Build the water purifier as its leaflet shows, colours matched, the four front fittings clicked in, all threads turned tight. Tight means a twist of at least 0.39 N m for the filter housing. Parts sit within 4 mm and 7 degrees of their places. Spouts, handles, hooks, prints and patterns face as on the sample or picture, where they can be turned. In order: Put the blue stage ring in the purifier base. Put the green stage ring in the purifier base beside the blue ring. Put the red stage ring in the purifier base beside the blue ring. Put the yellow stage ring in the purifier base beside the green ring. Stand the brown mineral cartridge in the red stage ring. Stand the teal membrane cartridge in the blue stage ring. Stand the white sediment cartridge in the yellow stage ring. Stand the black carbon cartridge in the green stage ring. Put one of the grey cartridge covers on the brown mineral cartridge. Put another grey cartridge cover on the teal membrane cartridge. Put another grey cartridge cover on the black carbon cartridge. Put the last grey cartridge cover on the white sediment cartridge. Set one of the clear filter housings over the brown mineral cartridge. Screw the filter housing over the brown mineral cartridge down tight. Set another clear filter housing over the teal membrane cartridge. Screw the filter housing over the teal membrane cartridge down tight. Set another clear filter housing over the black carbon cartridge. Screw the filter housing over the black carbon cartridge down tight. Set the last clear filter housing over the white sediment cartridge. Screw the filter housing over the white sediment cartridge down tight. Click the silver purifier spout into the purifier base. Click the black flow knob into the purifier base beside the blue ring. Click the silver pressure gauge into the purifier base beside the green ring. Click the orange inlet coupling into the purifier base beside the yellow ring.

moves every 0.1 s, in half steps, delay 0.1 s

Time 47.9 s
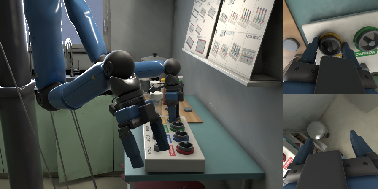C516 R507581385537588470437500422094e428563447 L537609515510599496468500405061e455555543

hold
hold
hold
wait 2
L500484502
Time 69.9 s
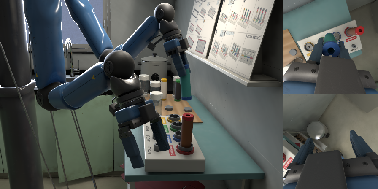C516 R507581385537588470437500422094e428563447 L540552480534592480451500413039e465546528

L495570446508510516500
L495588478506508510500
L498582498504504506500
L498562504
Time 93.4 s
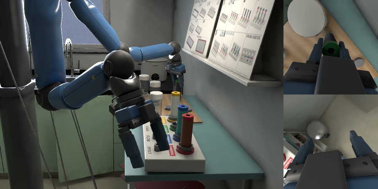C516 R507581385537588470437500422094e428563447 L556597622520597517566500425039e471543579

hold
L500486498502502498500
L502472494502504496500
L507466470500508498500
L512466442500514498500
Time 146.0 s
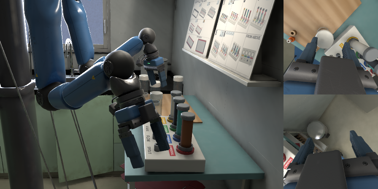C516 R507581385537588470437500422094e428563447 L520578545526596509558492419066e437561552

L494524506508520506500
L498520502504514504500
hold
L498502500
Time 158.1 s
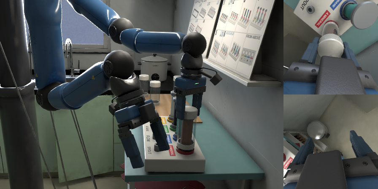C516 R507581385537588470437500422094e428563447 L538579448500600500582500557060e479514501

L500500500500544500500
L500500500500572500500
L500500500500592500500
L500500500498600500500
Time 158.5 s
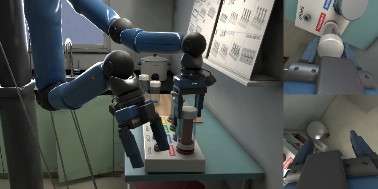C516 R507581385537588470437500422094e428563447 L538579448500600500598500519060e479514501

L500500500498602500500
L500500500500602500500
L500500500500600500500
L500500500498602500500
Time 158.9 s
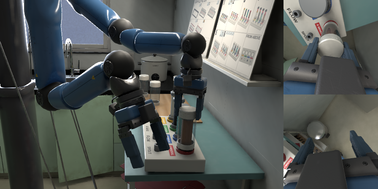C516 R507581385537588470437500422094e428563447 L538579448500600500584500445060e479514501

L500500500500602500500
L500500500500602500500
L502500500500602500500
L502500500500602502500
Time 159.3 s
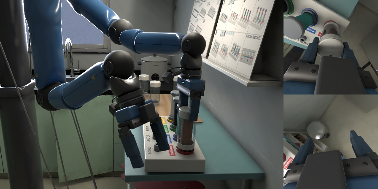C516 R507581385537588470437500422094e428563447 L538579448500600500521500402060e479515501

L502500500500602502500
L500500500500602500500
L500500500500602500500
L500500500500602502500
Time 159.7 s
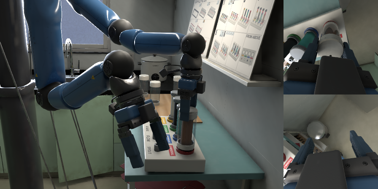C516 R507581385537588470437500422094e428563447 L538579448500600500445500416060e479515501

L500500500500602500500
L500500500500602500500
L500500500500602500500
L500500500500602500500
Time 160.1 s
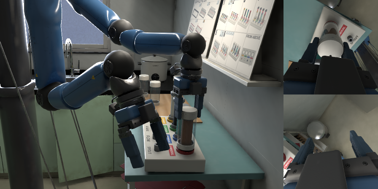C516 R507581385537588470437500422094e428563447 L538579448500600500402500479060e479515502

L500500500500602500500
L500500500500602500500
L500500500500602500500
L500500500500600500500
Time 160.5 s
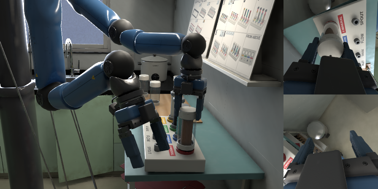C516 R507581385537588470437500422094e428563447 L538579448500600500416500554060e479515502

L500500500500600500500
L500500500500602500500
L500500500500602500500
L500500500500602500500
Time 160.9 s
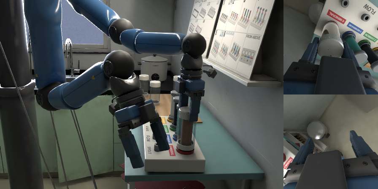C516 R507581385537588470437500422094e428563447 L538580448500600500478500597060e479514501

L500500500500600500510
L500500500500580500507
L500500500500556500500
L500500500500532500500
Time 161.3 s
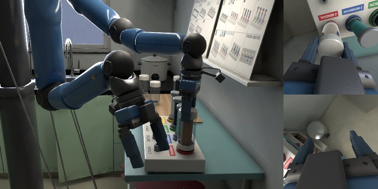C516 R507581385537588470437500422094e428563447 L538580448500600500543500590060e479514501

hold
hold
hold
hold
L500498500500478498500
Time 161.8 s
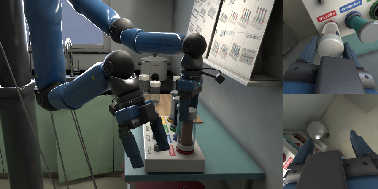C516 R507581385537588470437500422094e428563447 L538580448500600500551500586067e480514501

L500498500500452498500
L498500500500428500500
L498500502500408500500
L500500502500400500500
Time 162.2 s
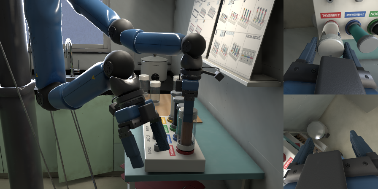C516 R507581385537588470437500422094e428563447 L538579448500600500510500599067e479514501

L500500500500400500500
L500500500500398500500
L500500500500398500500
L500500500500398500500
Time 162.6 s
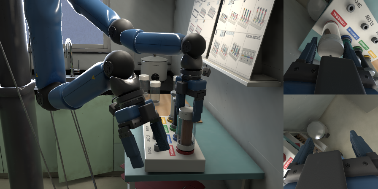C516 R507581385537588470437500422094e428563447 L538580448500600500437500578067e479514501

L500498500500398500500
L500498500500398500500
L500498500500398500500
L498500500500398500500
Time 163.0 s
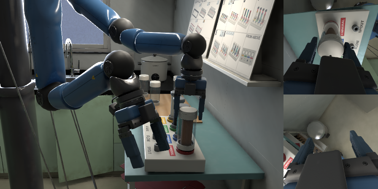C516 R507581385537588470437500422094e428563447 L538580448500600500401500511067e479514501

L498500500500400500500
L500500500500400500500
L500498500500398500500
L500498500500398500500
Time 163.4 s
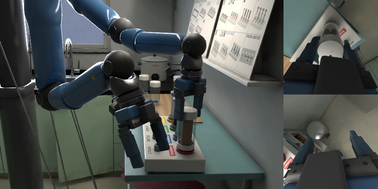C516 R507581385537588470437500422094e428563447 L538580448500600500421500438067e479514501

L500500500500398500500
L500500500500398500500
L500500502500398500500
L500498502500398500500
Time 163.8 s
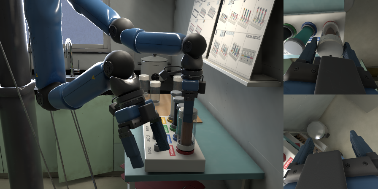C516 R507581385537588470437500422094e428563447 L538580448500600500488500401067e480514501

L498498500500398500500
L498500500500398498500
L500500500500400500500
L500500500500400500500
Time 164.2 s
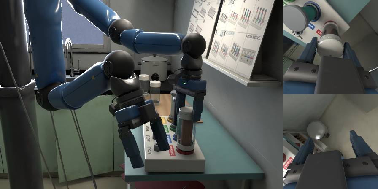C516 R507581385537588470437500422094e428563447 L538580448500600500561500421067e479515501

L500500500500398500500
L498500500500398500500
L500498500500398500500
L500500500500398500500
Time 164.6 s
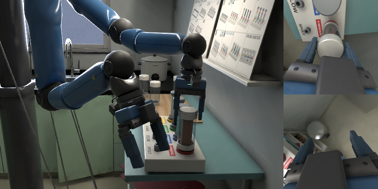C516 R507581385537588470437500422094e428563447 L538580448500600500599500487067e479514501

L500500500500402500484
L500498500500420500500
L500498500500442498500
L500500500500470498500
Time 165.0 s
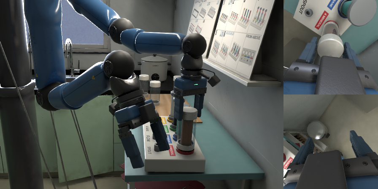C516 R507581385537588470437500422094e428563447 L538579448500600500586500551063e479514501

L500500502500490500500
hold
hold
hold
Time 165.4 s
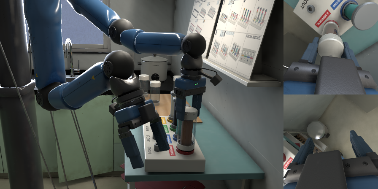C516 R507581385537588470437500422094e428563447 L538579447500600500581500559060e479515501

hold
L500500500500522500500
L500500500500548500500
L500502502500574500500
L500502502500592500500
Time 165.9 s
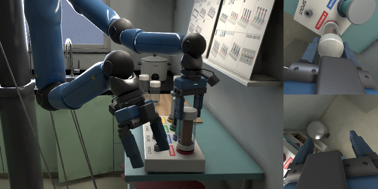C516 R507581385537588470437500422094e428563447 L538579447500600500593500537060e479514501

L500502502500600500500
L500502502500602500500
L500502502500602500500
L500502502500602500500
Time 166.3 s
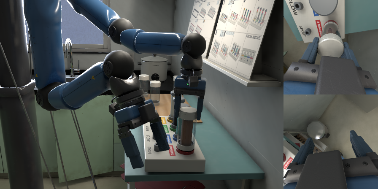C516 R507581385537588470437500422094e428563447 L538580447500600500593500462060e479514501

L502502502500602500500
L502502500500602500500
L502502500500600500500
L502502500500600500500
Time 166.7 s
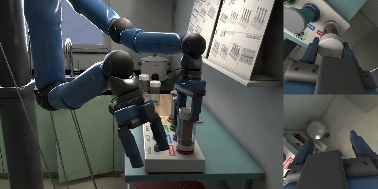C516 R507581385537588470437500422094e428563447 L538580448500600500539500408060e479514501

L502502500500602500500
L502502500500602500500
L502502500500602500500
L502502500500602500500
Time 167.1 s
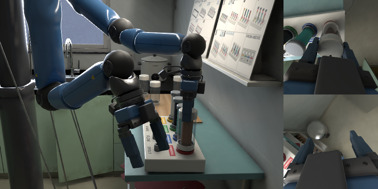C516 R507581385537588470437500422094e428563447 L538580448500600500463500407060e479514501

L502502500500602500500
L502502500500602500500
L502502500500602500500
L502502500500602500500
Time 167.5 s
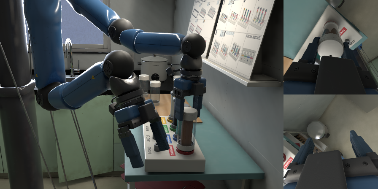C516 R507581385537588470437500422094e428563447 L538580448500600500408500460060e479514501

L500502500500602500500
L500502500500602500500
L500502498500602500500
L500502500500602500500
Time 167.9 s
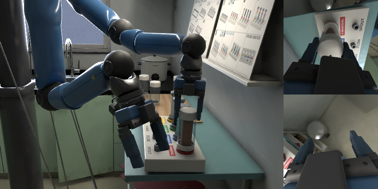C516 R507581385537588470437500422094e428563447 L538580448500600500407500536060e479515501

L500502500500602500500
L500502500500602500500
L500502500500602500500
L500502500500602500500
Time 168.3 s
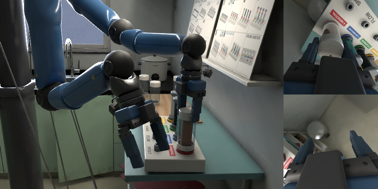C516 R507581385537588470437500422094e428563447 L538580448500600500460500591060e479515501

L500502500500602500500
L500502500500598500510
L500502500500580500507
L500500500500558500500
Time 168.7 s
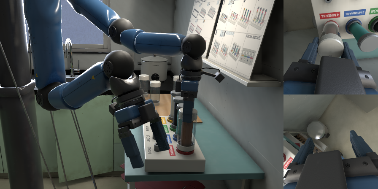C516 R507581385537588470437500422094e428563447 L538580448500600500532500595062e479514501

L500498500500530500500
L500498500500510500500
hold
hold
